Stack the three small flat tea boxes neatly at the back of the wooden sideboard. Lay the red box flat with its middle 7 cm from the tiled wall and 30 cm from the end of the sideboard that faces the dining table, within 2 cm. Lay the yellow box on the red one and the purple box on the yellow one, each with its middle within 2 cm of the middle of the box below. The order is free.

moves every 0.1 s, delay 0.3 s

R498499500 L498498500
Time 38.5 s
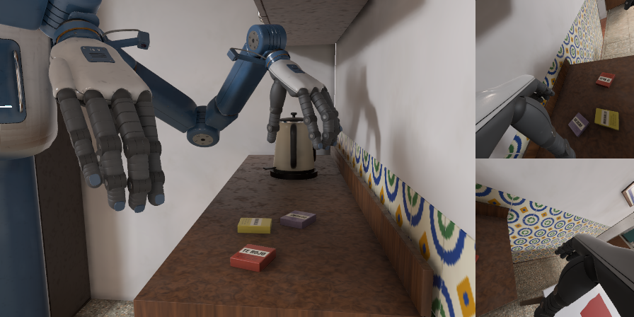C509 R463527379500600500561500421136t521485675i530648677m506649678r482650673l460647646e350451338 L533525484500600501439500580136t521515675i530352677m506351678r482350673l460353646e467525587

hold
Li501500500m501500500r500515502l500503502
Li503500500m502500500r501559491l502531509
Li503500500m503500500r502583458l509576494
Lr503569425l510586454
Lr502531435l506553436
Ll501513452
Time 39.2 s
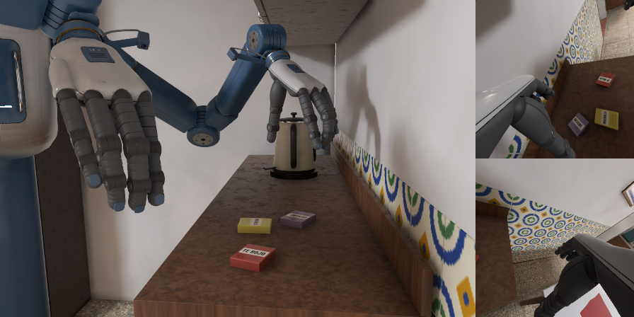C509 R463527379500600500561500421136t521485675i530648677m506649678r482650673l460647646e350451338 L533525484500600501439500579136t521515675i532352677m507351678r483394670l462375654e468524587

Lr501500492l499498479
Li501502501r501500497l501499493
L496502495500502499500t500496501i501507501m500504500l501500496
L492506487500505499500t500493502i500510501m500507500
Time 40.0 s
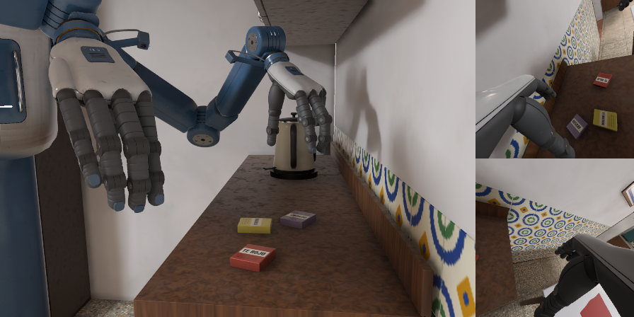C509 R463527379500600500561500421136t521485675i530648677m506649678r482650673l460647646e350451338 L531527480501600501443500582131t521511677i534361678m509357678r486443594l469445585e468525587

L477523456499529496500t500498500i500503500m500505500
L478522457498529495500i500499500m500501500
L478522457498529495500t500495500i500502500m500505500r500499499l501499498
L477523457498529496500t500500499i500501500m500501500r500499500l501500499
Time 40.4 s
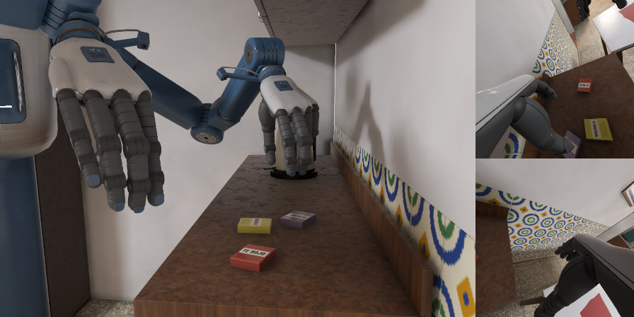C509 R463527379500600500561500421136t521485675i530648677m506649678r482650673l460647646e350451338 L523537463506600502472500596109t522498677i534368678m509367678r486443594l469445585e472522584

L477524456498529496500t500501500i500499500e518506469
L476525454498528496500t500493500i500505500m500504500r500500499l500500499e515517461
L477527454498524497500t500499500i500501500m501500500r500500501l500500501
L479528458498518498500m500499500l500500501
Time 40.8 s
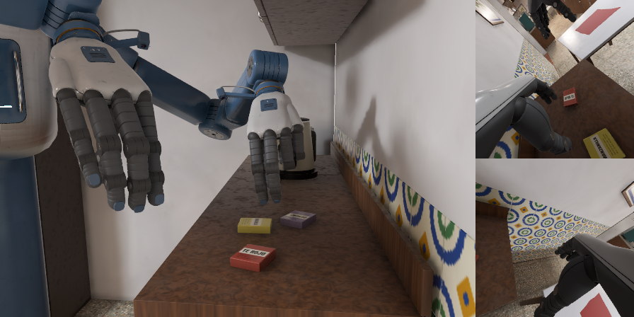C509 R463527379500600500561500421136t521485675i530648677m506649678r482650673l460647646e350451338 L514546446512599499514500599105t522497677i534370678m509371678r486443593l470444584e481518577

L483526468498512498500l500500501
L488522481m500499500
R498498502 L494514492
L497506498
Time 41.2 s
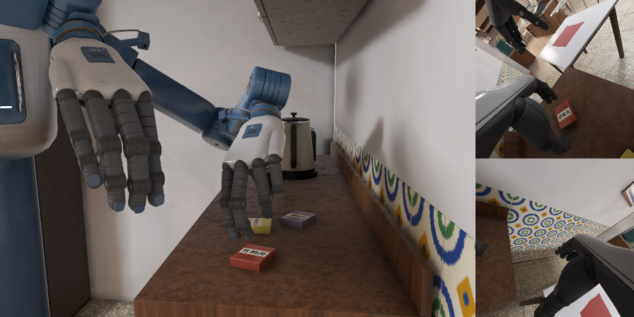C509 R463527378500600500561500421136t521485675i530648677m506649678r482650673l460647646e350451338 L506558428515599494544499590104t521496677i534371678m509371678r486443594l470445585e486525561

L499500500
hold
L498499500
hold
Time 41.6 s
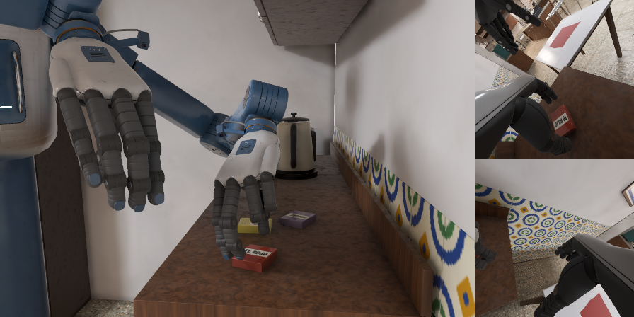C509 R463527379500600500561500421136t521485675i530648677m506649678r482650673l460647646e350451338 L504563425516598493546499589105t521497677i534370678m509370678r486443594l470445585e484529557

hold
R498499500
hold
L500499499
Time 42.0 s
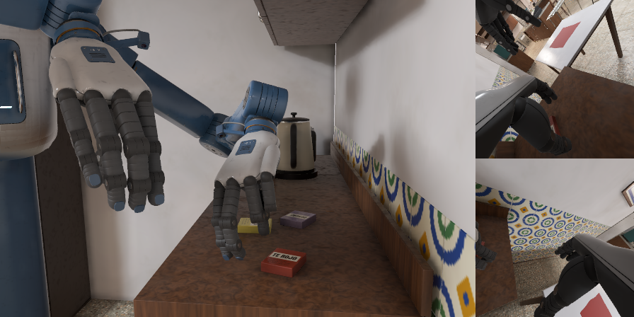C509 R463527379500600500561500421136t521485675i530648677m506649678r482650673l460647646e350451338 L504564425516598492546500589105t521497677i534370678m509370678r486443594l470445585e484529557

L505500497499501500500
L507500496
hold
hold
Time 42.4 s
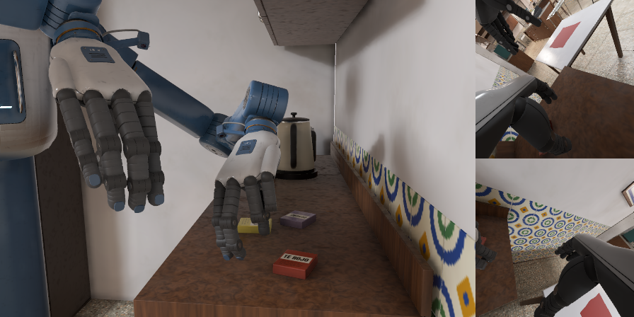C509 R463527379500600500561500421136t521485675i530648677m506649678r482650673l460647646e350451338 L505564425516598492546500589105t521497677i534370678m509370678r486443594l470445585e484529557

L498499501500500500500
hold
L502498499
L511496495
R499499500 L520495491500499500500
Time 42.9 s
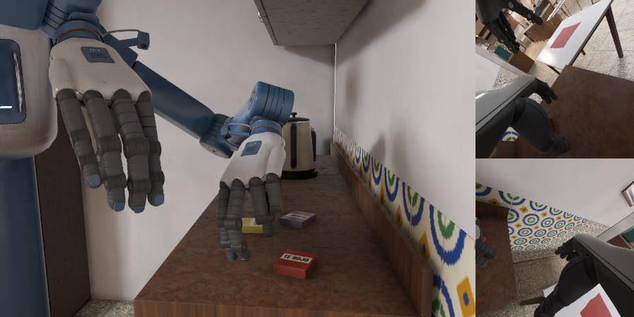C509 R463527379500600500561500421136t521485675i530648677m506649678r482650673l460647646e350451338 L507564424515598491547501588105t521497677i534370678m509370678r486443594l470445585e484530555

L530496488501498500500
L532499488501498500500
L527501489500498499500
L516502493
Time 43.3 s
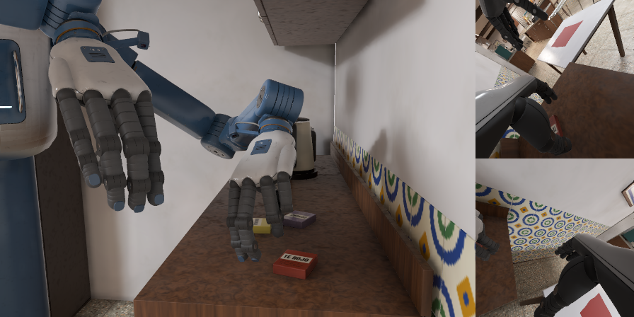C509 R463527379500600500561500421136t521485675i530648677m506649678r482650673l460647646e350451338 L512563421515599492546501589105t521497677i534370678m509370678r486443594l470445585e486530552

L506500498
L500498500500500499500
hold
hold
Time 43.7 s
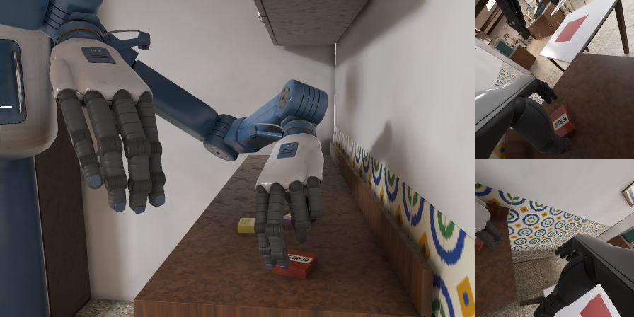C509 R463527379500600500561500421136t521485675i530648677m506649678r482650673l460647646e350451338 L523564417515599493544500590105t521497677i534370678m509370678r486443594l470445585e488530544

hold
hold
L498497501
hold
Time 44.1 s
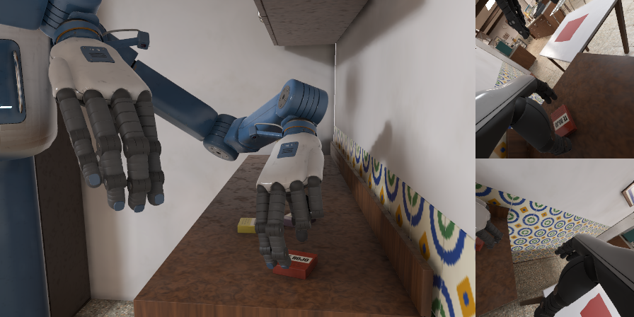C509 R463527379500600500561500421136t521485675i530648677m506649678r482650673l460647646e350451338 L523564417515599493544500590105t521497677i534370678m509370678r486443594l470445585e489530544

hold
hold
L499499500t500498500i500502500m500503500
L499501500t500495500i500505500m500505500
L498504501i500508500m500505500
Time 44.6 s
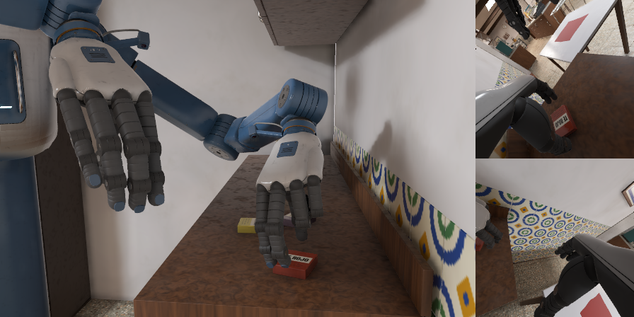C509 R463527379500600500561500421136t521485675i530648677m506649678r482650673l460647646e350451338 L522564417515599493544500590105t521497677i534370678m509370678r486443594l470445585e489530544

L498505502t500495500i500504500m500505500
L498504502t500496500i500504500m500505500
L499503501499501499500t500496500
L499504501t500495500i500503500r499500499l500500499
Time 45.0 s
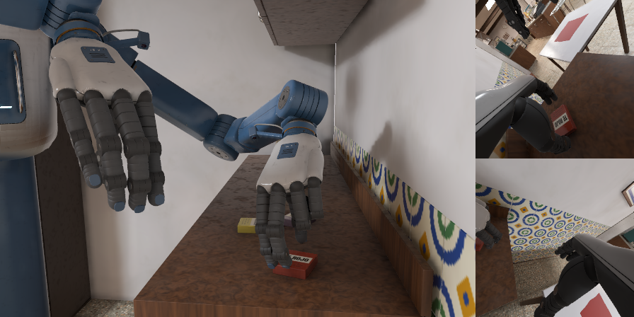C509 R463527379500600500561500421136t521485675i530648677m506649678r482650673l460647646e350451338 L523565417515599493544500590096t522493677i534375678m509375678r486443594l470445585e488530544

L498505501t499500500i500500499r499500500
L498505501t500499500i500501500m500501500
L498505500m500501500l501500500
L499504500m500499500
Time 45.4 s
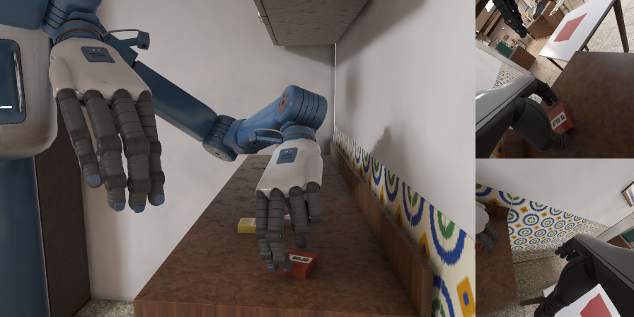C509 R463527379500600500561500421136t521485675i530648677m506649678r482650673l460647646e350451338 L523567417516598492545500589087t522488677i533379678m509379678r486443594l470444585e488531545

L499505500m500499500
L499504501
L499498500i500499500
L499498500
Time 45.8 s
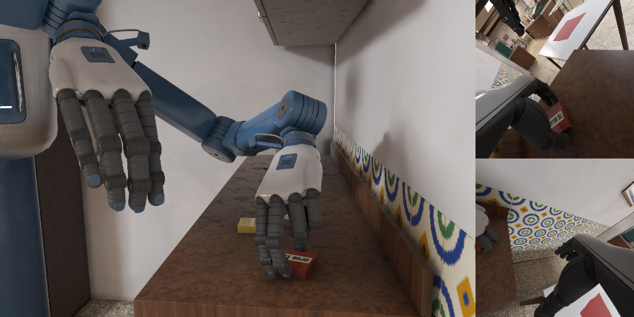C509 R463527379500600500561500421136t521485675i530648677m506649678r482650673l460647646e350451338 L522570417516598492545500589086t521487677i533380678m509380678r485443594l470444584e487531545

hold
hold
hold
hold
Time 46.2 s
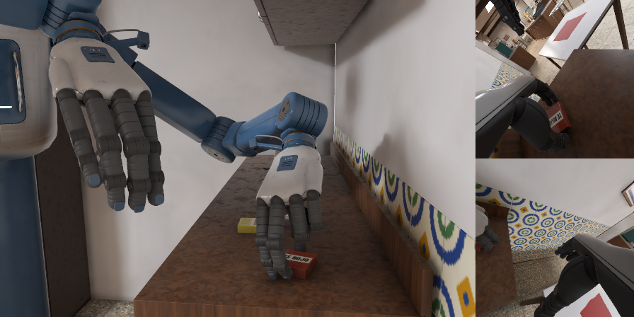C509 R463527379500600500561500421136t521485675i530648677m506649678r482650673l460647646e350451338 L523570417516598492545501589086t521487677i533380678m509379678r485443594l470444584e487532545

L498498501m500501500
Lt500496500i500504500m500504500
Lt500493500i500507500m500508500
Lt500490500i500510500m500510500
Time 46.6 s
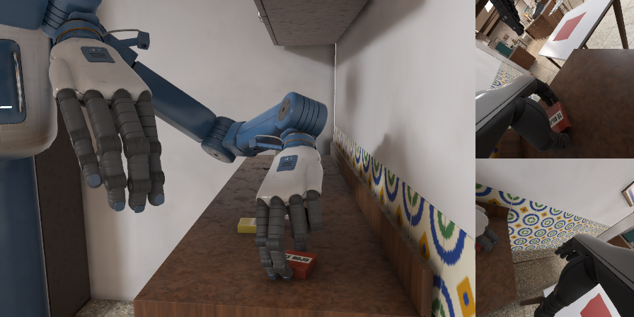C509 R463527379500600500561500421136t521485675i530648677m506649678r482650673l460647646e350451338 L523570417516598492545500589086t521487677i533380678m509379678r485443594l470444584e487532545

Lt500498500i500501500m500501500
L499497500t500495500i500501500m500501500r500500497l500500498
L499491500t500491499i500503499m500503499r500500496l501500496
L500483501500499500500r500500496
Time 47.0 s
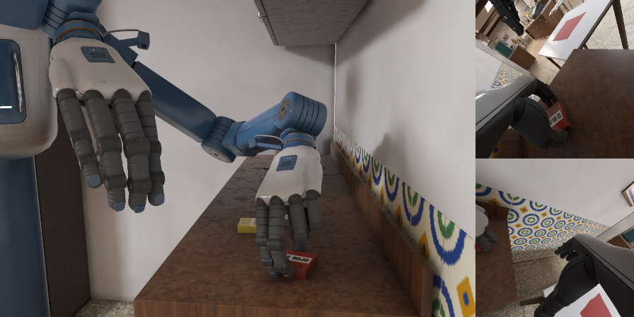C509 R463527379500600500561500421136t521485675i530648677m506649678r482650673l460647646e350451338 L522570418516598492545500589072t522481677i533387678m509387678r485443594l470444584e487531546

L507474509500497500500t500491499i500506500m500506499r500500496l501499496
L515472518500494500500t501491499m500506499r500500496l501499496
L526481530500489500500i500506500r500499496
L534493537501485500500t501490499r500499496l500499497
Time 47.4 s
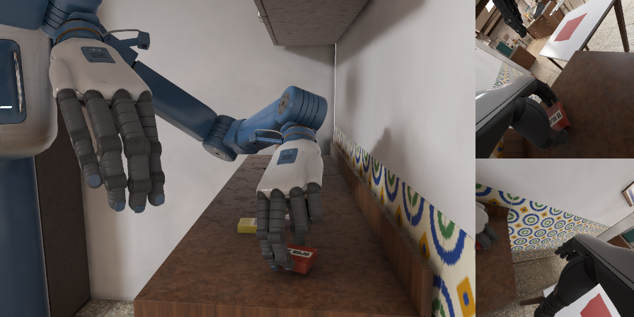C509 R463527379500600500561500421136t521485675i530648677m506649678r482650673l460647646e350451338 L523566418516598492544500590071t521479677i534387678m509387678r486443590l470444581e488530545

L538500542501484500500r500499496l500499497
L539500542500485500500
L538501542500488500500r500499496l500499497
L537502540501491500500
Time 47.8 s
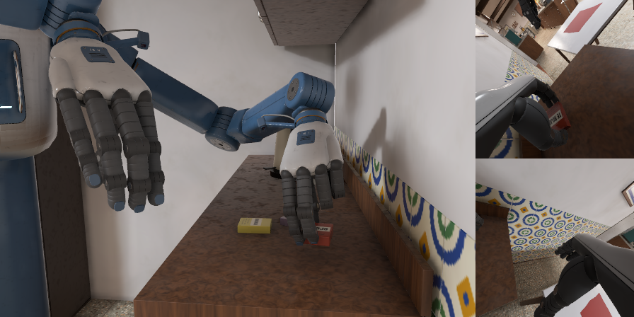C509 R463527379500600500561500421136t521485675i530648677m506649678r482650673l460647646e350451338 L535560430517598495529500596070t522479676i534388678m509387678r486442585l470443576e489524554

L532508535
L526514529r499498499l500499499
L514518518
L504516507
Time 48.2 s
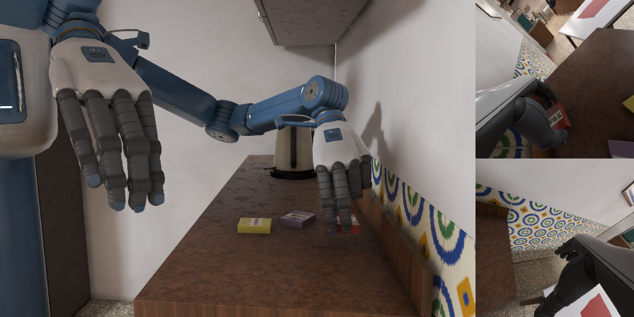C509 R463527379500600500561500421136t521485675i530648677m506649678r482650673l460647646e350451338 L552561446516599497513501599070t522479676i534388678m509387678r486441581l469441573e487519565

L498510501
hold
hold
L498498500500500499500
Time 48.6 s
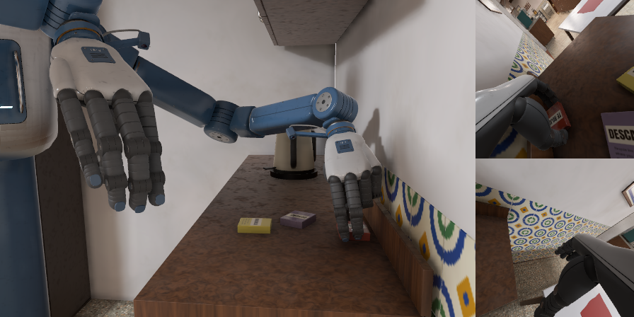C509 R463527379500600500561500421136t521485675i530648677m506649678r482650673l460647646e350451338 L557568452516599498513500599070t522479676i534388678m509387678r485440580l469440572e486519567

hold
L499499500
L499501501
L499502501
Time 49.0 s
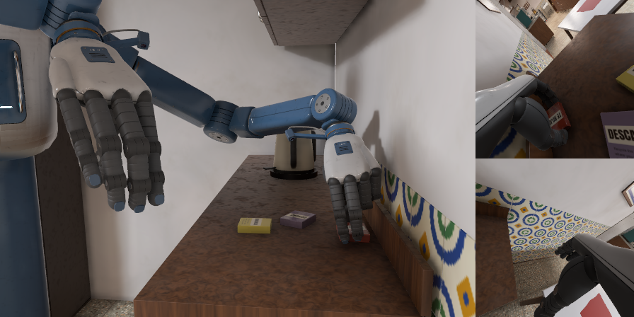C509 R463527379500600500561500421136t521485675i530648677m506649678r482650673l460647646e350451338 L557568452517599498513500599070t522479676i534388678m509387678r485440580l469440572e486520567

L498503501
L498503500
L498503500
L498498500
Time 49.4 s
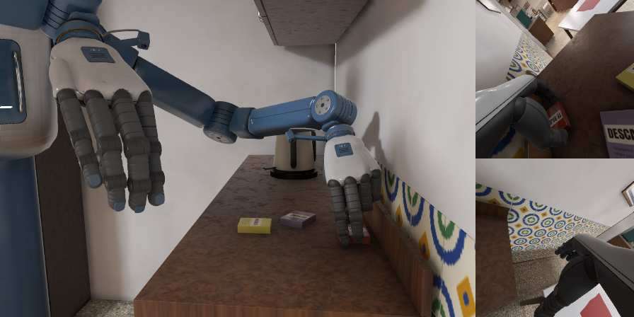C509 R463527379500600500561500421136t521485675i530648677m506649678r482650673l460647646e350451338 L558569452517599498513500599070t522479676i534388678m509387678r485440580l469440572e486520567

hold
hold
hold
hold
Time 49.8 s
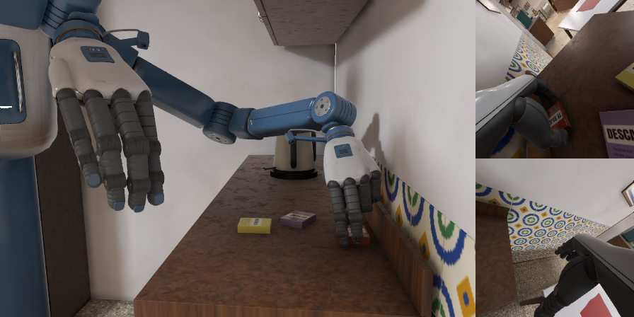C509 R463527379500600500561500421136t521485675i530648677m506649678r482650673l460647646e350451338 L557570452517599497513500599070t522479677i534388678m509388678r485440580l469440572e485521567

hold
Lt501493500i499503500m500503500r500499499
Lt500498500i500501500m500501500r500499500
Lt500501500i500499500m500499500r500501500
Lr500501500
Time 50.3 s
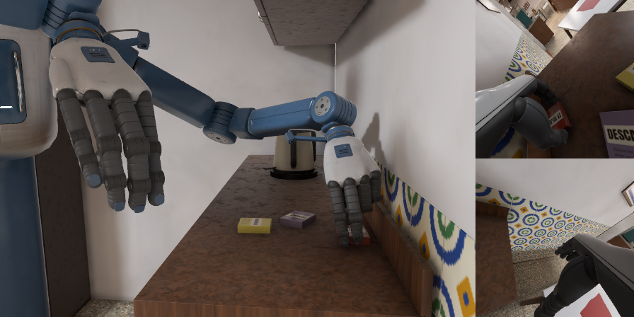C509 R463527379500600500561500421136t521485675i530648677m506649678r482650673l460647646e350451338 L557570452517598498513500599070t522479677i534388678m509388678r485440580l469440572e485520567

Li500499500m500499500
Lt500501500i500499500m500499500
Lt500503500i500496500m500496500
L499497501t500508500i500492500m500493500r500501502l500501502
L499490501t500510500i500490500m500491500r500502509l501503507
L497482501500499500500t500511500i500490500m500490500l501502505
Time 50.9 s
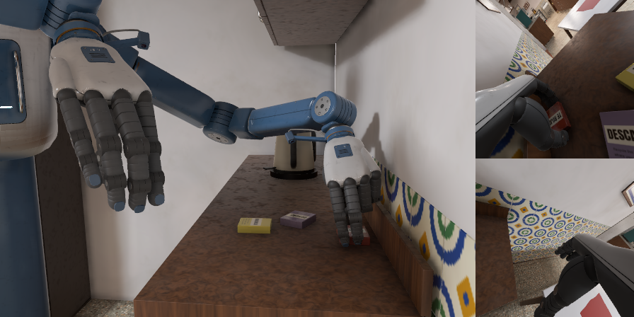C509 R463527379500600500561500421136t521485675i530648677m506649678r482650673l460647646e350451338 L557570452517598498513500599074t521481677i534386678m509386678r486440580l469440572e485520567

L489473502500495500500t500509500i500492500m500491500r500501505l502503505
L479471505500489500500r500500503l501502504e496492515
L471480507500481500500r500500503l501502504e485504519
L466492509500474500500r500500503e478513519
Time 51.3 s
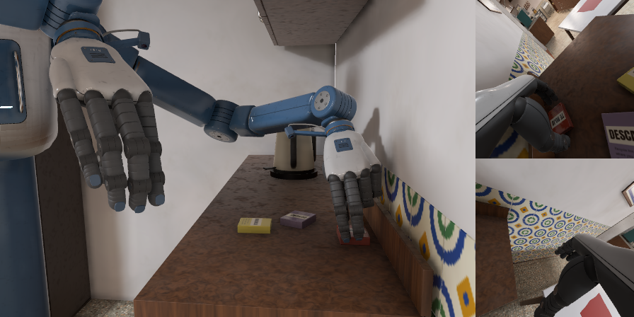C509 R463527379500600500561500421136t521485675i530648677m506649678r482650673l460647646e350451338 L557565452517599498512500599098t521493677i534374678m509374678r486443588l469443578e486519567

L466500509500471500500r500500503l500500502e477518515
L468501507501470500500r500500503l500499502e481519508
L470502506501470501500e484522500
L472501505501470501500l501499501e486523494
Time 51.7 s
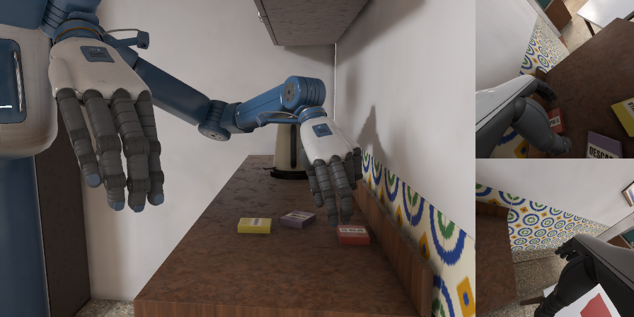C509 R463527379500600500561500421136t521485675i530648677m506649678r482650673l460647646e350451338 L546559456517598503483500598105t521497677i534371678m509370678r486443591l470446582e480519576

L473501506501471500500
L473501506502471500500
L472501506502470500500
L472501505502470500500
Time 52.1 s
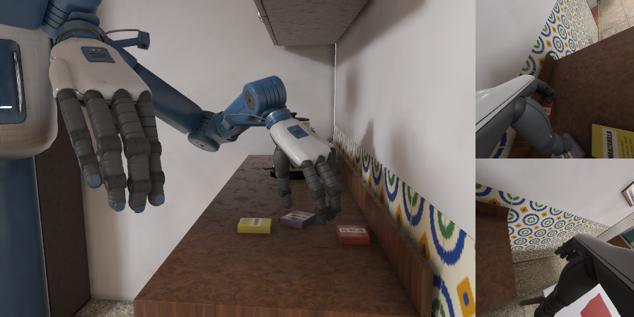C509 R463527379500600500561500421136t521485675i530648677m506649678r482650673l460647646e350451338 L535560459514599509443501582105t521497677i534371678m509370678r486443594l470444584e472528579

L470501506502471500500
L468501507502471501500
L467502507502473501500
L468503507502476501500
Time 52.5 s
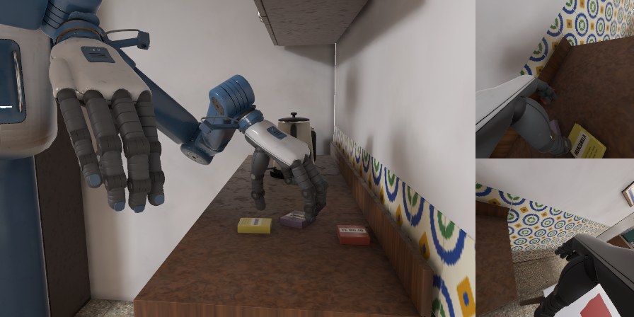C509 R463527379500600500561500421136t521485675i530648677m506649678r482650673l460647646e350451338 L524560463510599514414501551105t521497677i534371678m509370678r486443594l470444584e467538574

L474508506503484501500
L483511504502493501500
L491510502502498501500
hold
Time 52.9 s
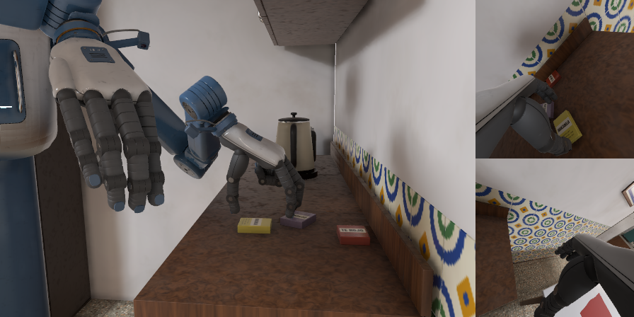C509 R463527379500600500561500421136t521485675i530648677m506649678r482650673l460647646e350451338 L511561466504599515401502516105t521497677i534371678m509370678r486443594l470444584e463547565

hold
hold
Lt500498500i500501500m500502500
L499501501t500495500i500504500m500505500
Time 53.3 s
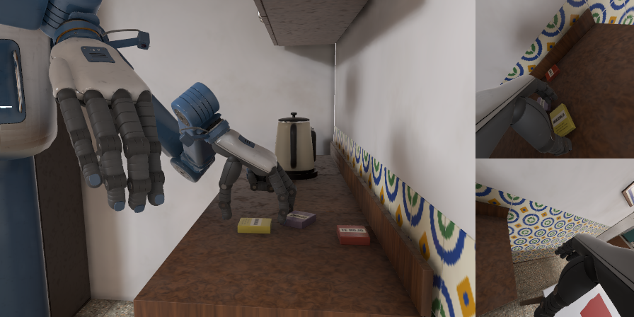C509 R463527379500600500561500421136t521485675i530648677m506649678r482650673l460647646e350451338 L508565467503599517401501512105t521497677i534371678m509370678r486443594l470444584e460550563

L499503501
L499505501500500501500t500495500i500504500m500505500
L499504500t500496500i500504500m500505500
L499504500t500496500i500504500
